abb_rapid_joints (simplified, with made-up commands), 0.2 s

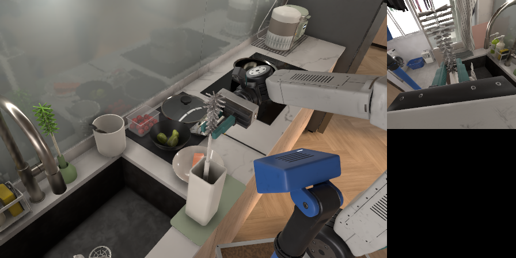R joints -29 -12 124 77 96 -114, 414 318 387, -63 75 -17, 77 64 0, 24. Camera -54 471 808, 74 -17 -65, -16 -98 8
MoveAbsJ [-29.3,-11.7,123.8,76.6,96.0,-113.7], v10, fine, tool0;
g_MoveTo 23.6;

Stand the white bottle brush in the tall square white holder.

MoveAbsJ [-29.4,-9.2,128.5,75.7,94.1,-120.6], v300, fine, tool0;
g_MoveTo 0.2;
